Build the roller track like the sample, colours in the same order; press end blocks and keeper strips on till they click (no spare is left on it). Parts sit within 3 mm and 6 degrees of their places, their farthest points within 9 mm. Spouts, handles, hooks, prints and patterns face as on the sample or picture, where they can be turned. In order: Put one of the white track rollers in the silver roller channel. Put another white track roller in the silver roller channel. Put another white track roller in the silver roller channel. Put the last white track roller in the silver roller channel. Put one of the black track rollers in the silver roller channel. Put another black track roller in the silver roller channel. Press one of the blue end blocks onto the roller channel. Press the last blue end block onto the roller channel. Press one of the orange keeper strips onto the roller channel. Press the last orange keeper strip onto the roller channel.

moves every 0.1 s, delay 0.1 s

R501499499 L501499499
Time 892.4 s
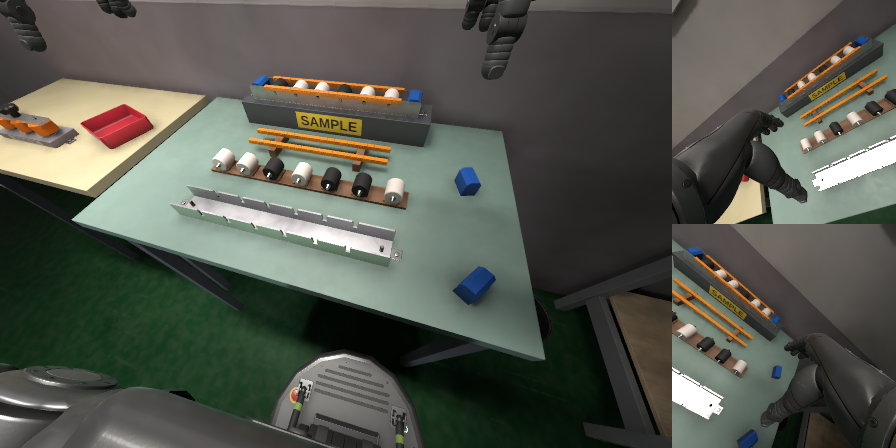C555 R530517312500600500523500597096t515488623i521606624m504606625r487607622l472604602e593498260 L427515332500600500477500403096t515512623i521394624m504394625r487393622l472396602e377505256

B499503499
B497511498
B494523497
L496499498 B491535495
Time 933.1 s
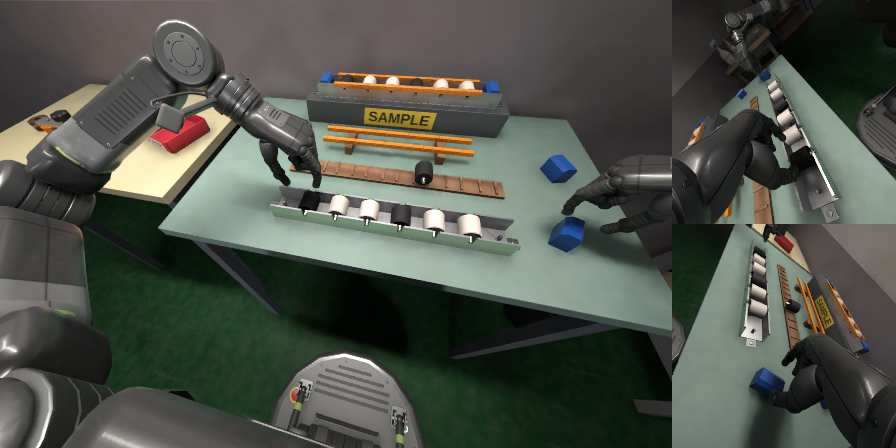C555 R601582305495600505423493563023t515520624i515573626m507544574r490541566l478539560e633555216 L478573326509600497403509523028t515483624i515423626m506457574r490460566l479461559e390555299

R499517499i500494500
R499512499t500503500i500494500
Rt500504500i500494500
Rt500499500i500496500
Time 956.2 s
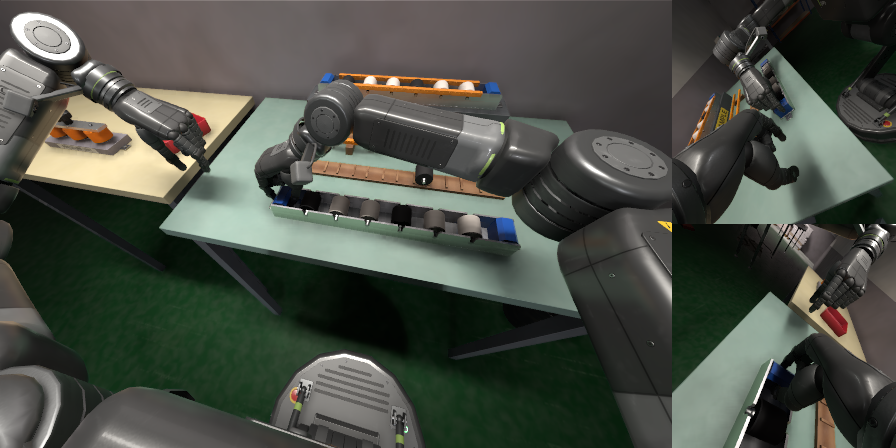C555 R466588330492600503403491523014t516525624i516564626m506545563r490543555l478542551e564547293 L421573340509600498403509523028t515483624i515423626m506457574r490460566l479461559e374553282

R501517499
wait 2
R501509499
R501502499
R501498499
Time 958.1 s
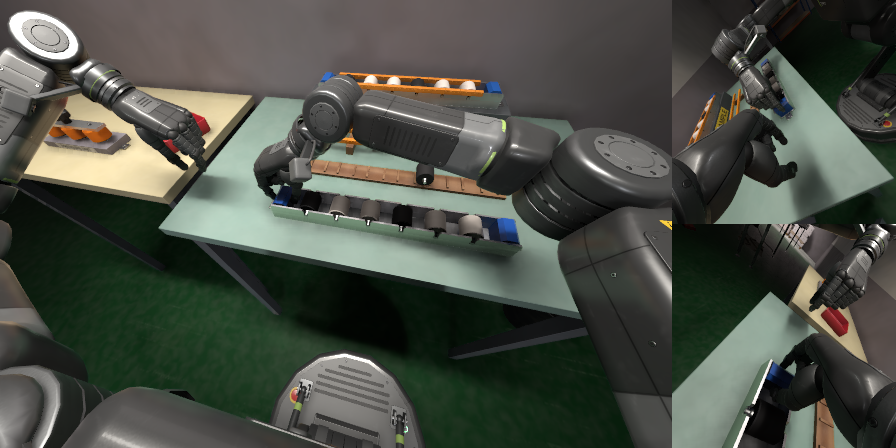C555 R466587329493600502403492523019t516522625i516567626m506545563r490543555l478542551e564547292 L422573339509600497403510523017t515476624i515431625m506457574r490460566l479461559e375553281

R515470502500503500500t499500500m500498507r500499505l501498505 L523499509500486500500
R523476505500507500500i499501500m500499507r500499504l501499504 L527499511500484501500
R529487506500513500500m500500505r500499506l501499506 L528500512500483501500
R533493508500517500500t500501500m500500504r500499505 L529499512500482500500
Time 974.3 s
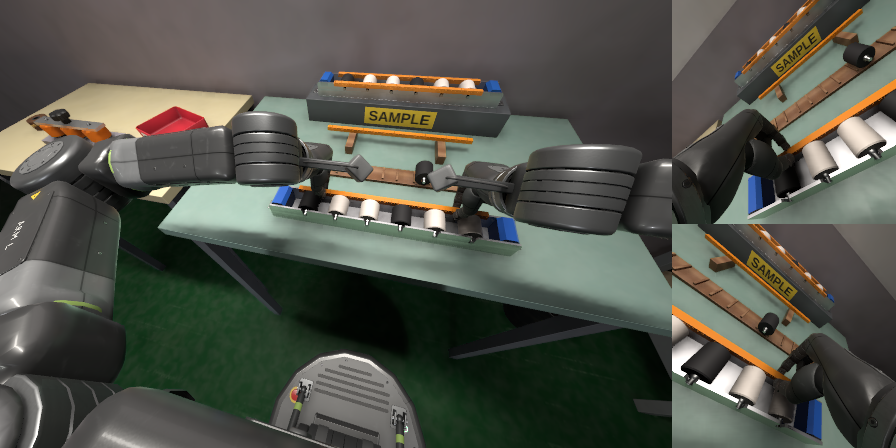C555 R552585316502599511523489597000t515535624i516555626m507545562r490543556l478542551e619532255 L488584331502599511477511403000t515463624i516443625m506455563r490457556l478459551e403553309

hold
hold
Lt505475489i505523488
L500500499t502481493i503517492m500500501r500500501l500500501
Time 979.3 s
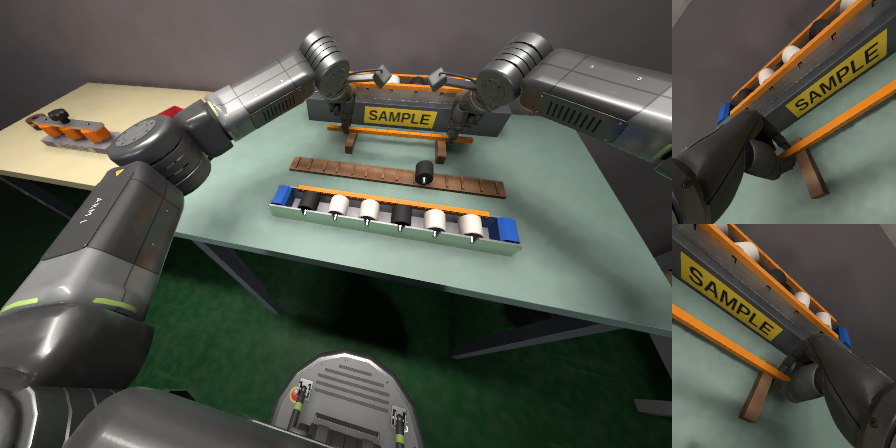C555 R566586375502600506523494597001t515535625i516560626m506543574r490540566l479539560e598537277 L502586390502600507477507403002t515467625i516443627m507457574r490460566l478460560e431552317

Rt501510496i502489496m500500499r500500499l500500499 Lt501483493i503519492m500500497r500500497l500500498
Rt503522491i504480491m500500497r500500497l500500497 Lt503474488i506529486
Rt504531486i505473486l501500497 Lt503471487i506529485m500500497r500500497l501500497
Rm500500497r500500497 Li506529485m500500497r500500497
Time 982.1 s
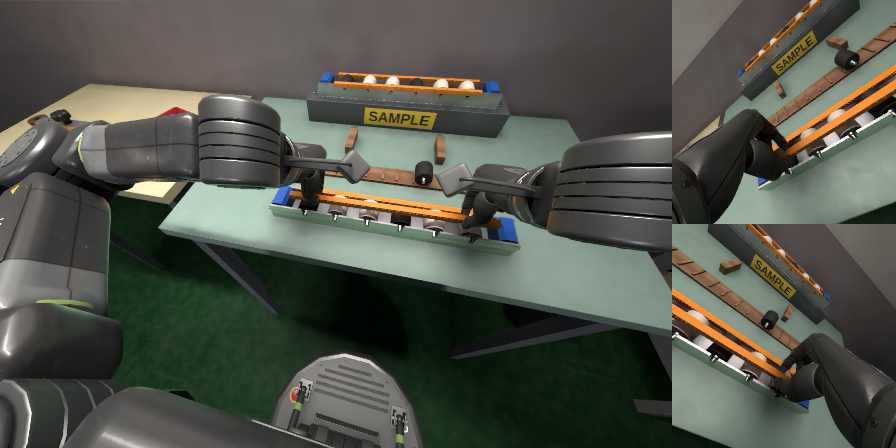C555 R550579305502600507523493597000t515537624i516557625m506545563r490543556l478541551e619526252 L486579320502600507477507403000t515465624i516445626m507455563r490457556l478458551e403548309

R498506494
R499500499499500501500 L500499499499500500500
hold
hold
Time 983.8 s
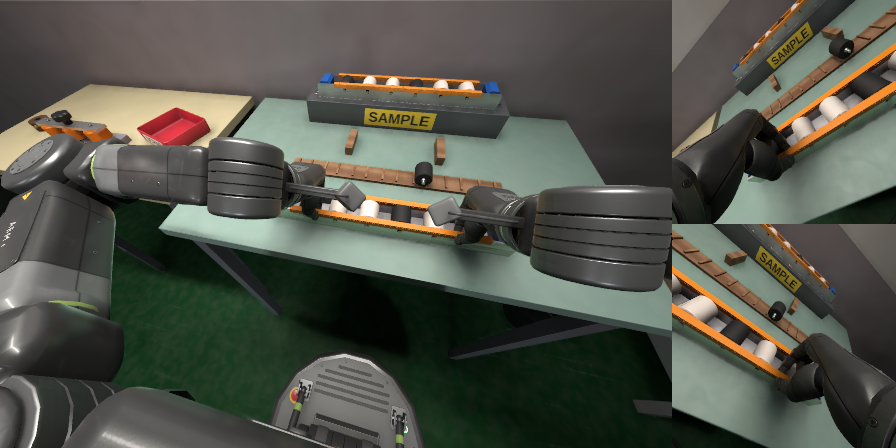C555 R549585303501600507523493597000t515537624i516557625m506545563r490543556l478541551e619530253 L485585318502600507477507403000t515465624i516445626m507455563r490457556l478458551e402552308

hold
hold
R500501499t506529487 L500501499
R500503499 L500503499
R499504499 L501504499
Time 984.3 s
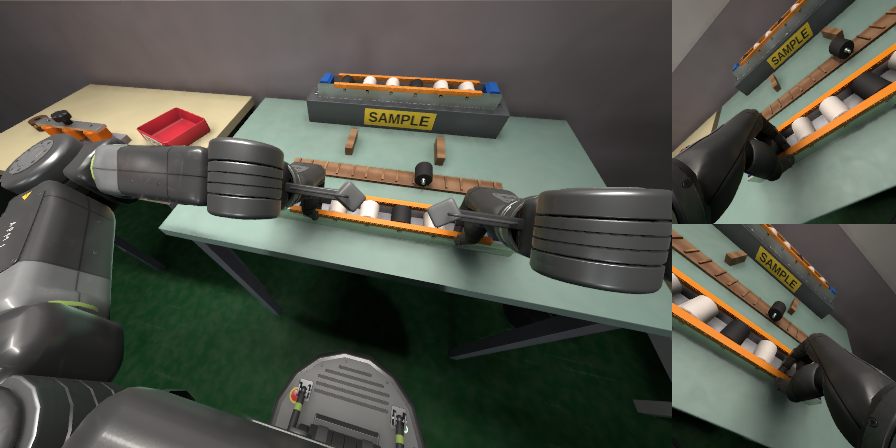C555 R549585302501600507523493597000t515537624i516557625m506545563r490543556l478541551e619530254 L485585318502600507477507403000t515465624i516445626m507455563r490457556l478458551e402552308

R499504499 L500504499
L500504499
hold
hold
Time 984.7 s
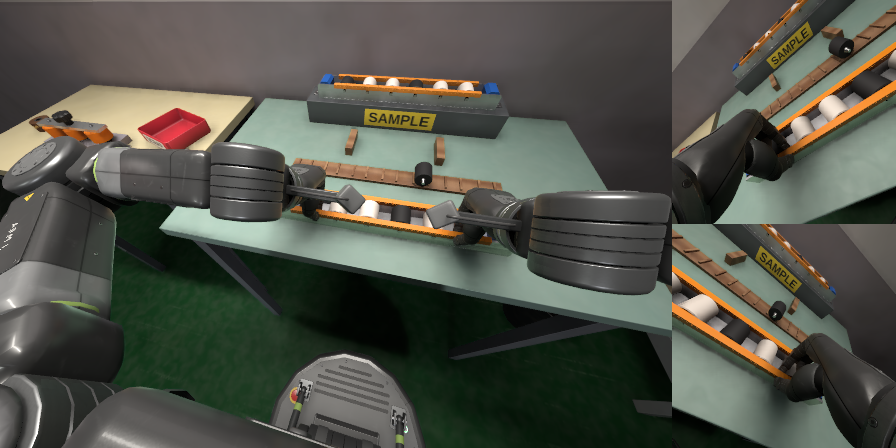C555 R549586303501600508523492597000t515538624i516558625m506545563r490543556l478541551e619531254 L485586319502600508477508403000t515464624i516445626m507455563r490457556l478458551e402553309

R499501499 L500501499
R499498499 L500499499
R499497499 L500498499
R499496499 L500497499
hold
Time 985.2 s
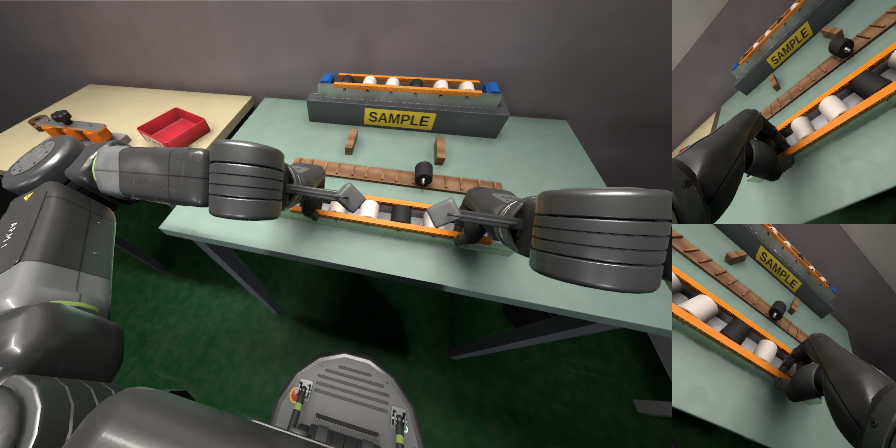C555 R549585302501600507523493597000t515538624i516558625m506545563r490543556l478541551e619530254 L485585318502600507477507403000t515465624i516445626m507455563r490457556l478458551e402552308

hold
R499499499t504522491i504479491 L500499498t503479492i504522490
R499500499t501508498i501492498 L500500498t501493498i501508497
Rt500499500i500501500 L500501499t500501500i500499500
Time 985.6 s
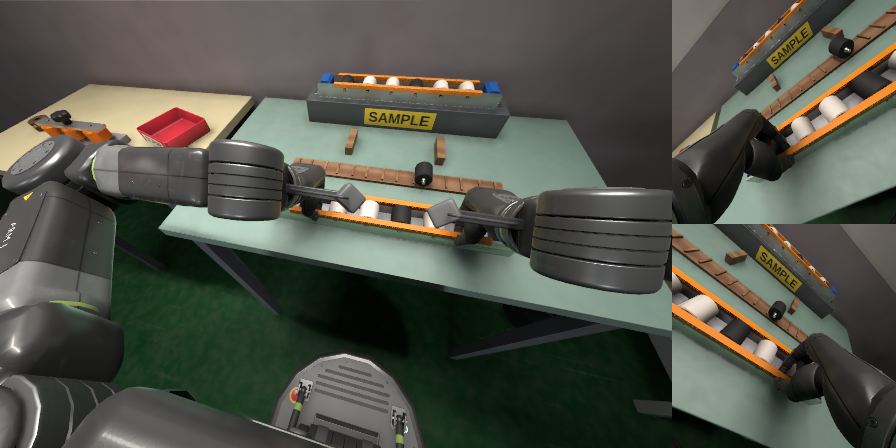C555 R549585302501600507523493597000t515537624i516558626m506545563r490543556l478541551e619530254 L485585318502600507477508403000t515465624i516444626m507455563r490457556l478458551e402552308

Ri500501500 Lt500501500
R500499500t501498500i500501500 L500499499t500502500i500499500
R500495500t501498500i500501500 L500495499t501502500i500498500
R500486499t501494499i500505499m500500502r500499501l500499501 L500486499t500505500i499493499m500500502r500501501l500501501
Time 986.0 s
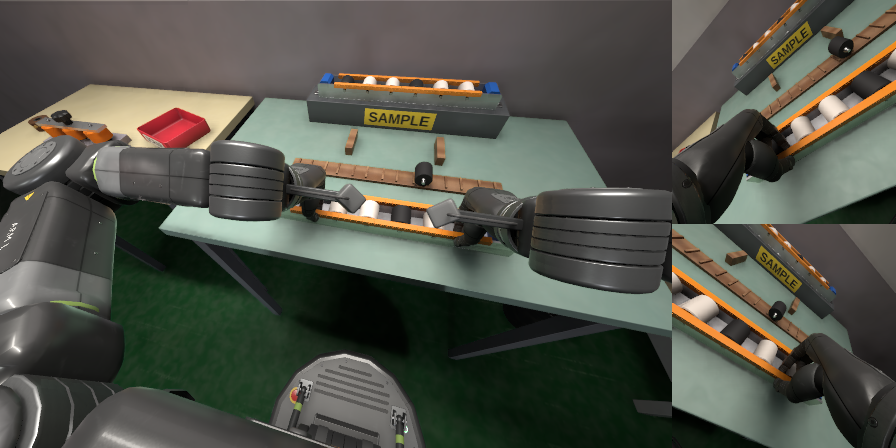C555 R549585302501600507523493597003t515535625i516560626m506545563r490543556l478541551e619530254 L485585318502600507477507403004t515467624i516442626m507455563r490457556l478458551e402553308

R500475499t500489499i499510499r500499502l501498503e498484495 L500475499t500510500i499488499m500501505r500503503e501494502
R500463499t499485500i499515500m500499507r500498506l500498505 L500463499t500514500i499484499m500501504r500502506l500501503e502472501
R500456499t500483500i500517500m500499504r500499504 L499457500t500517500i500484500m499501507r500501504l501502506e500462499
R505454500t500482500i500517500m500499507r500497504l500500502 L495454503t500518500i500484500m499500506r500500503e496464495
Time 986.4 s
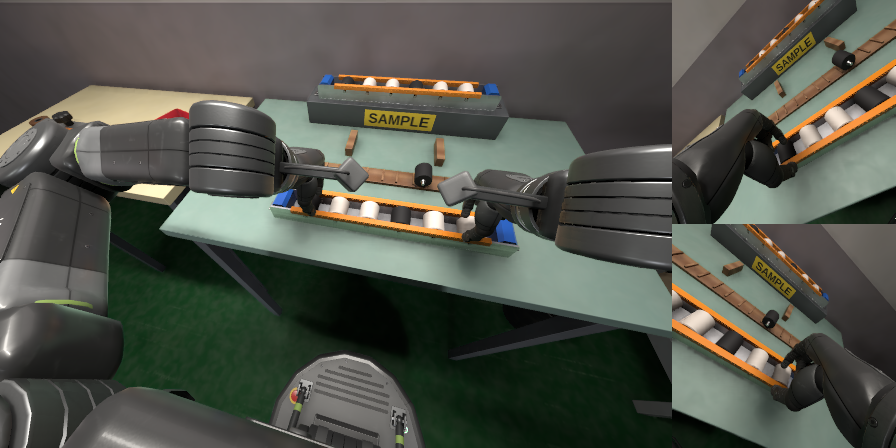C555 R549574302501600507523493597021t515522624i515573625m506544568r490541560l478539555e619525251 L485574318502600507477507403022t515479624i515427625m507456568r490460560l478459554e403547309

R512456502t500485500i500513500m500500505r500498504l501500502 L490456506t500514500i500486500m500500505r500500502l500500503e490472490
R524469504 L480468513t500507500i500491500r500500502l500500502e477480482
R534484506m500500502 L472483519r500500502e469494478
R535494507r500501501l500500502 L471494521m500500501r500500502e470507480
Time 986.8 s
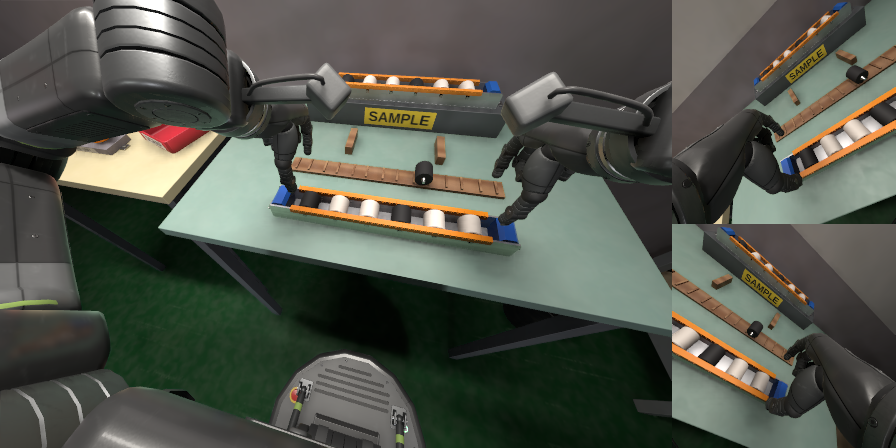C555 R556559304501600507523493597046t515505624i515589625m506544573r490539564l479539557e621520244 L479559322502600507477507403046t515495624i515411625m506457573r490460563l478460558e399534305

R529499506r500501501 L476499517r500500502l501500501
R517500503r500501501l500500502 L486500510r500500502
hold
hold
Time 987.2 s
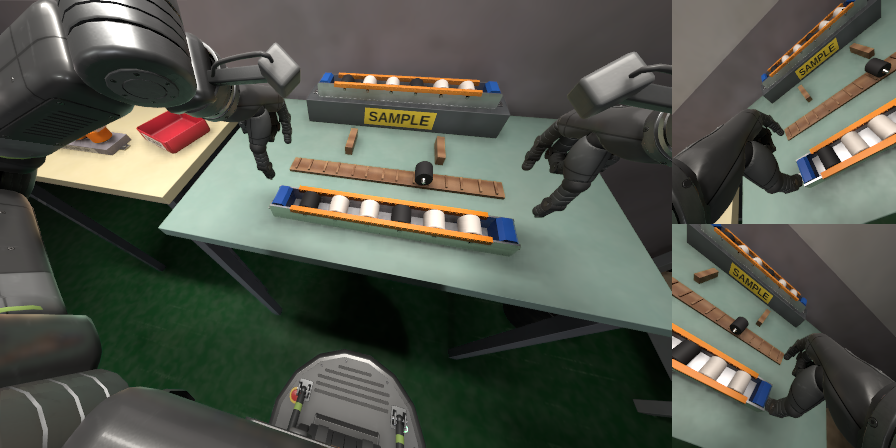C555 R566559306501600507523493597047t515504624i515589625m506543574r490540566l479539559e626526236 L471559328502600507477507403046t515495624i515411625m506457574r490460566l479461560e389537298

hold
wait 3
R499499498
hold
hold
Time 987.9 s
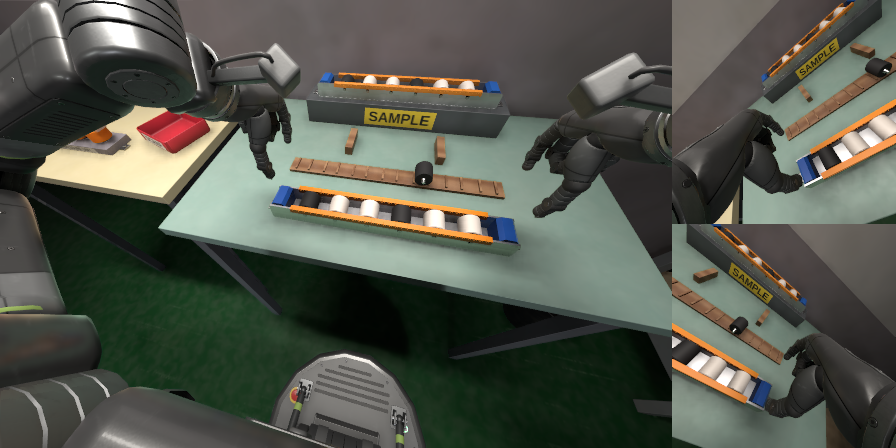C555 R566559306501600507523493597047t515504624i515589625m506543574r490540566l479539560e626525236 L471559328502600507477507403046t515495624i515411625m506457574r490460566l479461560e389537298

hold
hold
hold
hold
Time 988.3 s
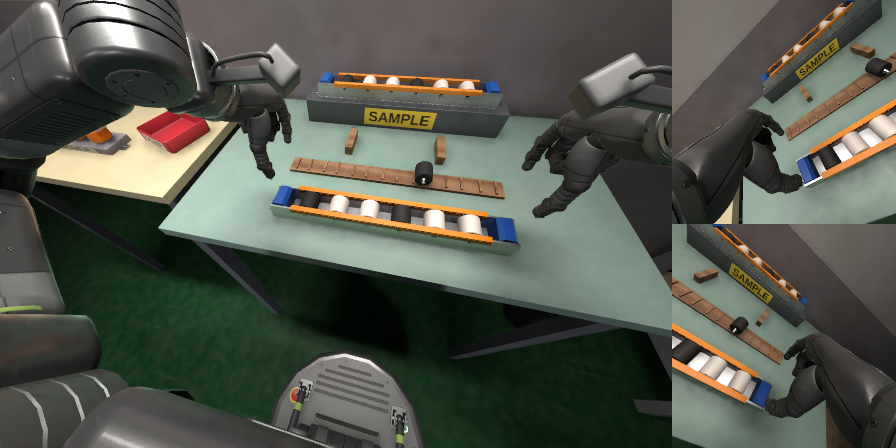C555 R566559306501600507523493597047t515504624i515589625m506543574r490540566l479539560e626525236 L471559328502600507477507403046t515495624i515411625m506457574r490460566l479461560e389537298

hold
hold
hold
hold
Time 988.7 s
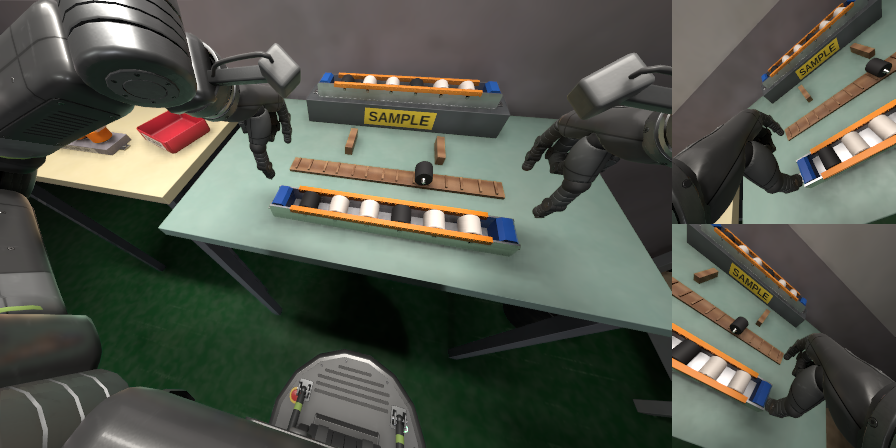C555 R566559306501600507523493597047t515504624i515589625m506543574r490540566l479539560e626525236 L471559328502600507477507403046t515495624i515411625m506457574r490460566l479461560e389537298

done
